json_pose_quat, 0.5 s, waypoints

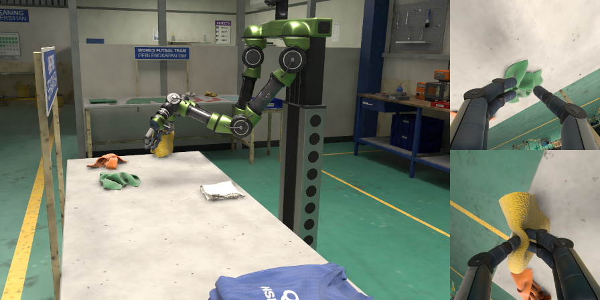R 515 -493 945, 17 -29 -94, -46 82 -34, 4, tips 0 -14 144, 12 7 146, -12 6 145. L 697 20 987, 38 0 -93, 60 76 24, 27, tips 0 22 146, 12 -22 146, -12 -22 147. Base. Camera 1031 1957 1441, -33 -91 -23, -94 34 1
{"right": {"position": [0.515, -0.493, 0.945], "rotation": [0.046, -0.248, 0.953, -0.166], "gripper": 0.004, "thumb": [0.000, -0.014, 0.144], "index": [0.012, 0.007, 0.146], "middle": [-0.012, 0.006, 0.145]}, "left": {"position": [0.697, 0.020, 0.987], "rotation": [0.181, 0.342, 0.920, 0.065], "gripper": 0.027, "thumb": [0.000, 0.022, 0.146], "index": [0.012, -0.022, 0.146], "middle": [-0.012, -0.022, 0.147]}, "base": [0.000, 0.000, 0.000]}

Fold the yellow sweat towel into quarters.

{"right": {"position": [0.492, -0.452, 0.909], "rotation": [0.060, -0.245, 0.944, -0.212], "gripper": 0.000, "thumb": [0.000, 0.009, 0.132], "index": [0.012, -0.011, 0.137], "middle": [-0.012, -0.011, 0.136]}, "left": {"gripper": 0.026, "index": [0.012, -0.021, 0.146], "middle": [-0.012, -0.021, 0.147]}}
